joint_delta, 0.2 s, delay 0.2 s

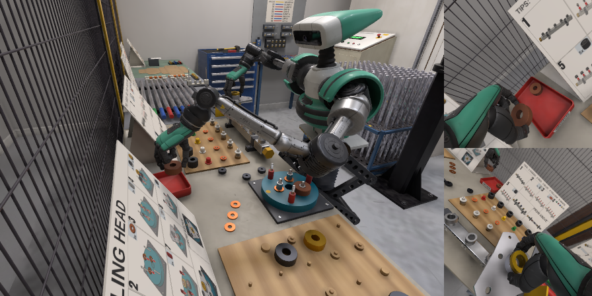R joints 112 78 -78 139 86 -73 39, 407 -167 155, 0 0 -100, 90 44 0, 39, tips 15 19 124, 23 73 125, 6 74 125, -10 43 55, -22 42 51. L joints 72 50 -35 83 51 -83 22, 648 369 112, -1 0 -100, -99 -12 1, 28, tips 16 -17 124, 15 -76 125, 6 -45 62, -10 -43 56, -22 -41 51. Torso joints 191. Base. Camera 553 943 480, -7 -87 -48, -100 7 1

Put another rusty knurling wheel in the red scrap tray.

R502500502500503499500485t503534489i498482495m500483494r500500500l500500500 L511415440377388572595485t500479496i502520496m500500500r500500500l501500500 B500500500
